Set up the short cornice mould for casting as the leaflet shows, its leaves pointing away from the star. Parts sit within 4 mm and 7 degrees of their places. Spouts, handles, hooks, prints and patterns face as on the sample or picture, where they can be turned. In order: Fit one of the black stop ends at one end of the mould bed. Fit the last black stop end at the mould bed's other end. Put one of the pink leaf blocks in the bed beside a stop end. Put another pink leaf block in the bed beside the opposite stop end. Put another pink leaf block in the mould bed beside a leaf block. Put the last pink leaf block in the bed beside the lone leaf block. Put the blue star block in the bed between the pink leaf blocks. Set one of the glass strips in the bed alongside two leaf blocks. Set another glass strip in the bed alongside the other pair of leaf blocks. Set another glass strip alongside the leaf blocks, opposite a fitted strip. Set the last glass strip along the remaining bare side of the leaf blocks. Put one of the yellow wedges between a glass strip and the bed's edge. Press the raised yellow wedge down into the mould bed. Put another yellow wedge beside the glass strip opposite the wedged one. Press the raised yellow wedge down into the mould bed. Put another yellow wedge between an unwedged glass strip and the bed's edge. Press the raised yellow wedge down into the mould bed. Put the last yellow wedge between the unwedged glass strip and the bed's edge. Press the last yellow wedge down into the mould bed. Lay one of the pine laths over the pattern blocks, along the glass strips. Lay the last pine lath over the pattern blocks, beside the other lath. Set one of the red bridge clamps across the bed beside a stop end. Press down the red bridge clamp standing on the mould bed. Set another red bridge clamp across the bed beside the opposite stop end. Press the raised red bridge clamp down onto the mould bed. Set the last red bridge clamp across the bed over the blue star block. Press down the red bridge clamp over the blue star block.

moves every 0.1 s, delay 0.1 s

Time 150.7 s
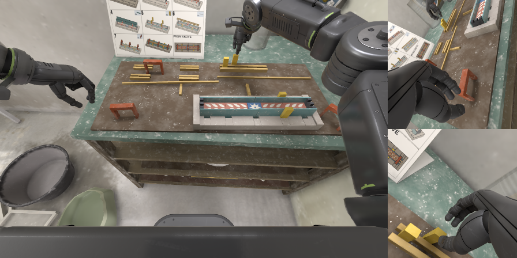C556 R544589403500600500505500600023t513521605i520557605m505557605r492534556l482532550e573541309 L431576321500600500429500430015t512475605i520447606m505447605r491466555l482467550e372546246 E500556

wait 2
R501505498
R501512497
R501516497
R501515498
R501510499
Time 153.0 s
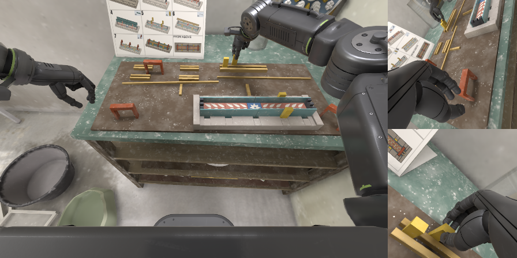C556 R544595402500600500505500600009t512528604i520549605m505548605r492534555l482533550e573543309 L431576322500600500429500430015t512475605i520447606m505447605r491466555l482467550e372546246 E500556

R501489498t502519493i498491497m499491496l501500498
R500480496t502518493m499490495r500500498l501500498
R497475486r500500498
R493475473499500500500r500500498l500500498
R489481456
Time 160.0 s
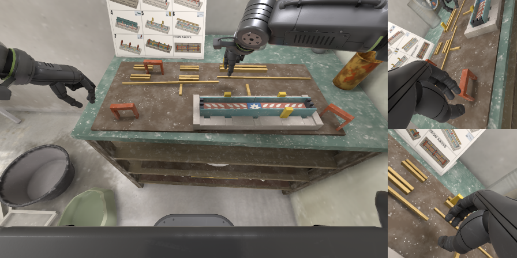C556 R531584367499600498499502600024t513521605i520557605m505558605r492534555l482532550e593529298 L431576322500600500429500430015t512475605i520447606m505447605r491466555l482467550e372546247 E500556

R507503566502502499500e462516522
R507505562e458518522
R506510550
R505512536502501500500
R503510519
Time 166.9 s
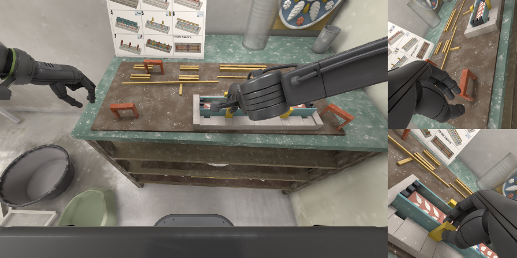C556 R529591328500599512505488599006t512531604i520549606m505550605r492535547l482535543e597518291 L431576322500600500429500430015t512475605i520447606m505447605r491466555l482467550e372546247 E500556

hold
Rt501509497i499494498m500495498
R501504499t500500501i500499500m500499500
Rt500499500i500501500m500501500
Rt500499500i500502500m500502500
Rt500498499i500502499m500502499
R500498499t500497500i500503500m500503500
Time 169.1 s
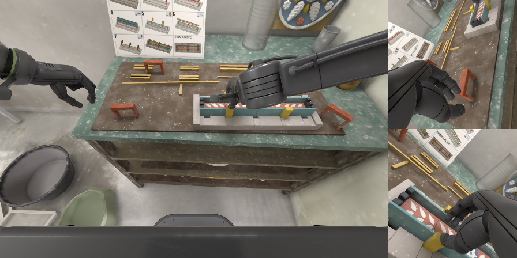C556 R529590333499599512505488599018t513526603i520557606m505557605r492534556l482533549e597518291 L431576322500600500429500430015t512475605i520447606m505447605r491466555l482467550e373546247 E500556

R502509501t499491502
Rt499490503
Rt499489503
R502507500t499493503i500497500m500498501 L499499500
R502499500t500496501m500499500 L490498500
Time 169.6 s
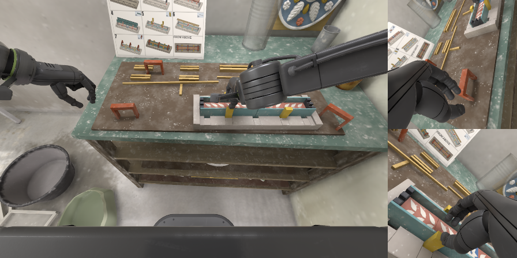C556 R529590333499599511505489599018t513527603i520557606m506558605r492534556l482533550e596517291 L431576322500600500429500430015t512475605i520447606m505447605r491466555l482467550e373546248 E500556

R500491502t500503500i500495499m499496499r500500498l500500499 L479496500
R491485508t501511496i499491497m499493497l500500498 L465495499
R480482515500500499500t501517495i499490497m499491497r500500497 L455494497
R467489525499500499500t501513496i499494498l501500498e464491518 L458499496
R458499533498499499500t499489503i501506502m501504502r500500502l500500501e453497525 L468504497
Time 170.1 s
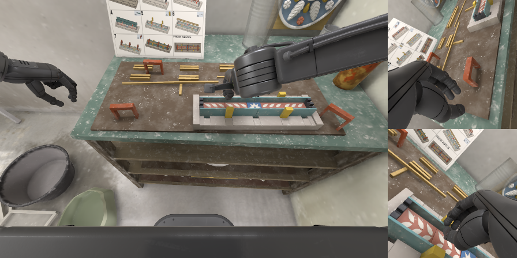C556 R525585336500599511505489599000t514538600i519547603m505549603r492534553l482533548e594515291 L418575321500600500429500430015t512475605i520447606m505447605r491466555l482467550e372550242 E500556

R452506538498499499500t499486504m501506503r500500502 L482505499
R451509539498499499500t499487504i501506502
R451510539498499499500l500500501
R450509539
R450510539499499500500e444521518
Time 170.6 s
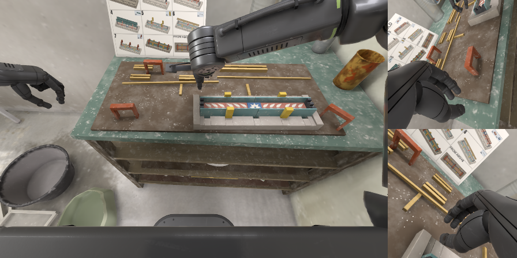C556 R506587351503600507504493600016t513525604i520554605m505554605r492534555l482533550e572517302 L412576321500600500429500430015t512475605i520447606m505447605r491466555l482467550e372552239 E500556

R450510539499499500500e442523514
R452511538499499499500e443529511
R456512536499500499500e448540510
R466514528499500500500e460542508
R477515519e472538505
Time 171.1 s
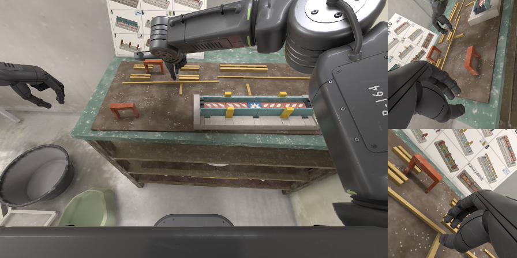C556 R483593370505600503503497600017t513524605i520554606m505554605r492534555l482533550e548528309 L412576321500600500429500430015t512475605i520447606m505447605r491466555l482467550e372552239 E500556

R489512510
R496506504
hold
hold
hold
R501508499e500512502
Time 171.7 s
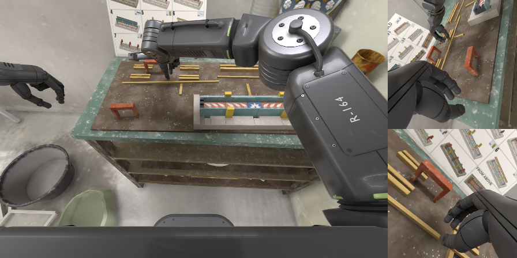C556 R478596374504600503503497600017t513524605i520554606m505554605r492534555l482533550e541538310 L412576321500600500429500430015t512475605i520447606m505447605r491466555l482467550e372552239 E500556

R501517498e501520503
R501522498e502526503
R501521499501499500500e502523502
R502514499e500516502
Re500509501
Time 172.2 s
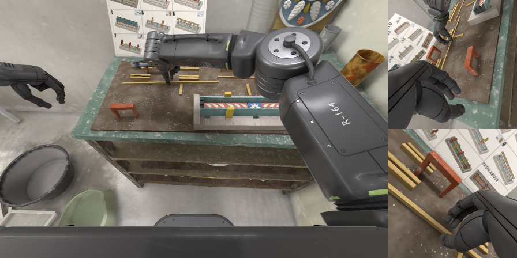C556 R478603374504600503502497600017t513524605i520554606m505554605r492534555l482533550e541545311 L412576321500600500429500430015t512475605i520447606m505447605r491466555l482467550e372552239 E500556

R501501499500500500500
hold
hold
Rt500504500i500496500m500497500
Rt500506500i500494500m500495500
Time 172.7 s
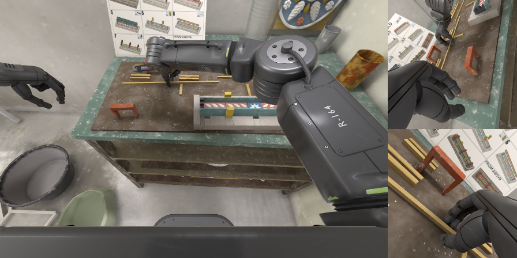C556 R478605374504600503502497600017t513524605i520554606m505554605r492534555l482533550e542548311 L412576321500600500429500430015t512475605i520447606m505447605r491466555l482467550e372552239 E500556

Rt500506500i500494500m500495500
Rt500506500i500494500m500495500
Rt500505500i500494500m500495500
Rt500502500i500496500m500495500
Rt500503499i499497499m500499500
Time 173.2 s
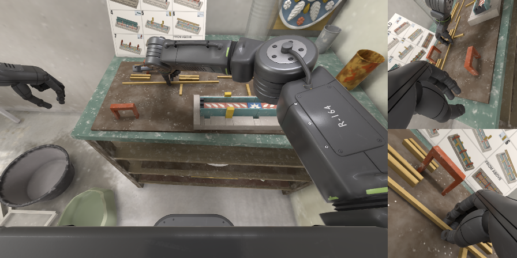C556 R478605374504600503502497600004t513531605i521547606m506547606r492534555l482533550e542548311 L412576321500600500429500430015t512475605i520447606m505447605r491466555l482467550e372552239 E500556

Rt501509497i498495498m499498498l500500499
Rt501515495i498494497m499496497r500500497l500500498
Rt502517494i498492497m499494497l501500498
R501497499t502515494l501500498
R501487499m500493497r500500498l501500498
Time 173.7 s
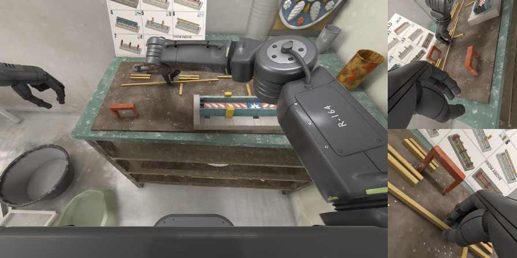C556 R478605374504600503502497600002t512532605i520546606m505547605r492534554l482533549e542548311 L412576321500600500429500430015t512475605i520447606m505447605r491466555l482467550e372552239 E500556

R503475498i498491497r500500498e506495500
R510462494501500500500e514484501
R522456489502500500500r500500498l500500498e527470500
R538463482503500501500e544458497
R551476475503500501500e556463494
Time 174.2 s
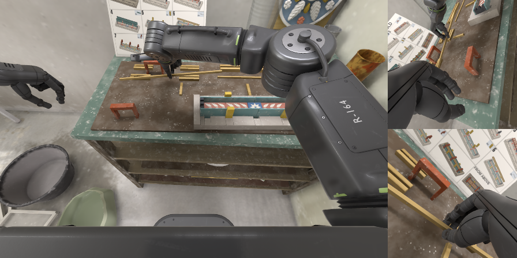C556 R481594372504600504502495600002t512532604i520545606m505547605r492534551l483533546e547542311 L412576321500600500429500430015t512475605i520447606m505447605r491466555l482467550e372552239 E500556

R559487471504499501500r500501498l500501498e562467489
R562493469504499501500e562471484
R563495469503500501500e561478480
R563496469503500501500e562486476
R563496469503500501500r499501499l500501499e562494473
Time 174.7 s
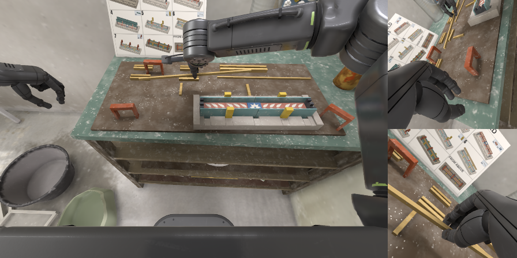C556 R502587362503599511501489599002t512532604i520545606m506547605r492535548l482534543e573527306 L412576321500600500429500430015t512475605i520447606m505447605r491466555l482467550e372552239 E500556

R563496469504500500500e562498468
R562496469504500501500e561502463
R562497469504500500500e560507458
R561497470503499501500e558510452
R558499471503499501500e554520450
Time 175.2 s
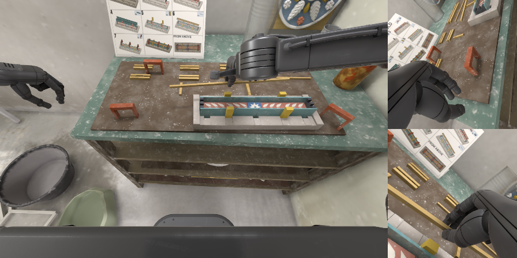C556 R532585348501598519501481598002t512532604i520545606m506547605r491535547l482535542e601526291 L412576321500600500429500430015t512475605i520447606m505447605r491466555l482467550e372552239 E500556

R547505476502500501500e543523457
R534509483502500500500
R519509491
R508505496
L500500499
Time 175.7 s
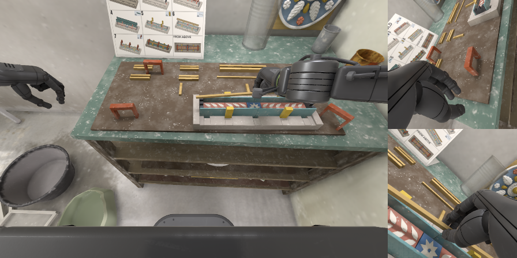C556 R550586339500597523500477597002t512532604i520545606m506547605r491535547l482535542e618534274 L412576321500600500429500430015t512475605i520447606m505447605r491466555l482467550e371552239 E500556

hold
hold
R501503498502503500500
R501507498503506501500
R500509498504507501500
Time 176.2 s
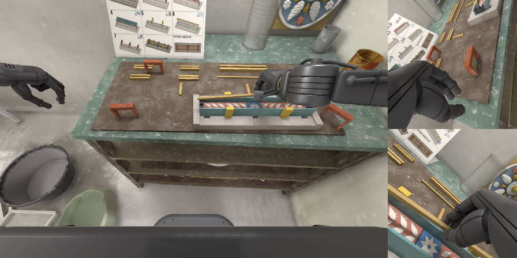C556 R551587339500597523501477597002t512532604i520545606m506547605r491535547l482535542e618535274 L412576321500600500429500430015t512475605i520447606m505447605r491466555l482467550e371552239 E500556

R500508499505506501500
R500507499
R500506499502502501500
R501504499
R501502499
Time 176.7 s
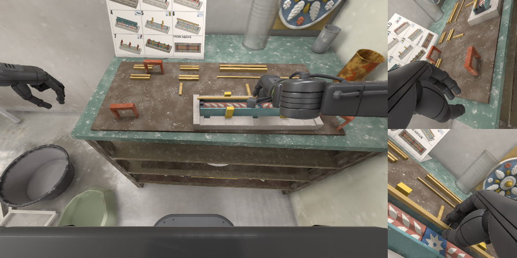C556 R551591339501596528509472596002t512532604i520545606m506547605r491535547l482535542e617537277 L412576321500600500429500430015t512475605i520447606m505447605r491466555l482467550e372552239 E500556

hold
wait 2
R500502499500499500500
R500504500501499501500
R500505500t503514495m499492496r500501500
R500504499
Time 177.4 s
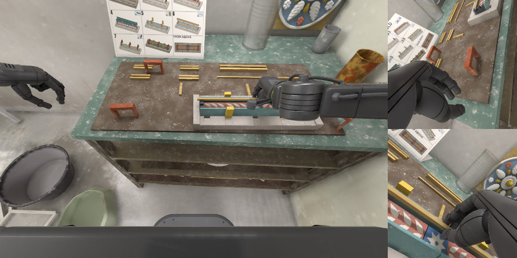C556 R551592339500596528509472596002t512532604i520545606m506547605r491535547l482535542e618538277 L412576321500600500429500430015t512475605i520447606m505447605r491466555l482467550e372552239 E500556

R500503498498499500500
R500501497496499500500
R501500498494500500500
R501500500492500500500
R500500501492500500500
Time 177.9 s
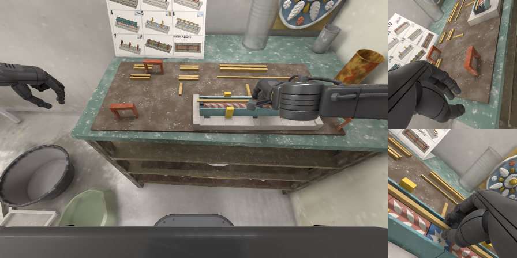C556 R551594339499597525508475597002t512532604i520545606m505547605r491536547l482535542e618538277 L412576321500600500429500430015t512475605i520447606m505447605r491466555l482467550e372552239 E500556

R500500501492500500500
hold
hold
hold
hold
